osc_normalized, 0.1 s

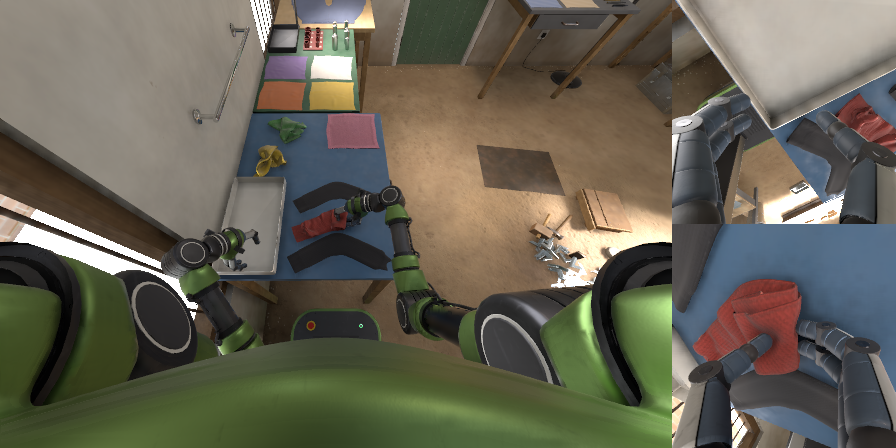R 516 -30 782, 5 41 -91, -10 -91 -41, 24, tips 0 -21 144, 12 20 146, -12 20 146. L 342 285 882, 13 -7 -99, 84 -51 15, 66, tips 0 42 146, 12 -41 147, -12 -41 147. Base. Head 0 63. Camera 95 0 1575, 45 0 -89, 0 -100 0

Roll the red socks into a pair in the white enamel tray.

[0.000, 0.002, -0.005, 0.010, -0.002, 0.000, 0.69, 0.000, 0.000, 0.000, 0.000, -0.007, 0.000, 0.000, 0.000, 0.000, 0.000, 0.000, 0.000, 0.000, 0.000, 0.000, -0.05, 0.000, 0.000, 0.000, 0.000, 0.000, 0.000, 0.000, 0.000, 0.000, 0.000, 0.000, 0.000, 0.000, 0.000]
